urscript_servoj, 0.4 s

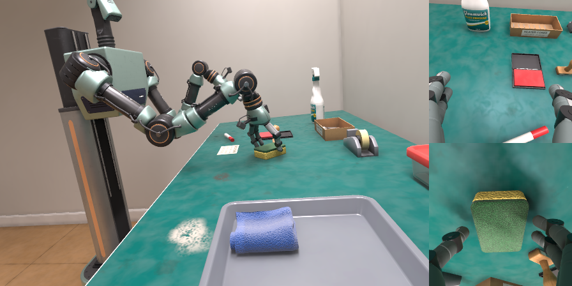R joints 41 -6 78 7 -104 -125, 647 -148 38, 23 20 -95, -66 75 0, 85, tips 0 -51 146, 12 51 147, -12 50 147. L joints 19 0 136 0 -107 90, 541 239 182, 74 0 -67, 0 -100 0, 126, tips 0 75 145, 12 -74 147, -12 -74 147. Torso joints 532. Camera 647 -1089 282, -19 96 -22, 98 16 -13
servoj([0.7077, -0.1023, 1.3582, 0.1172, -1.8204, -2.1876]) # right
rq_move(84) # right
set_thumb([0.000, -0.051, 0.146]) # right
set_index([0.012, 0.051, 0.147]) # right
set_middle([-0.012, 0.050, 0.147]) # right
servoj([0.3328, -0.0001, 2.3662, -0.0039, -1.8625, 1.5691]) # left
rq_move(0) # left
set_thumb([0.000, 0.075, 0.145]) # left
set_index([0.012, -0.074, 0.147]) # left
set_middle([-0.012, -0.074, 0.147]) # left
set_torso([0.532])

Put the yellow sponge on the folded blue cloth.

servoj([0.6931, -0.1055, 1.3418, 0.1100, -1.7866, -2.1792]) # right
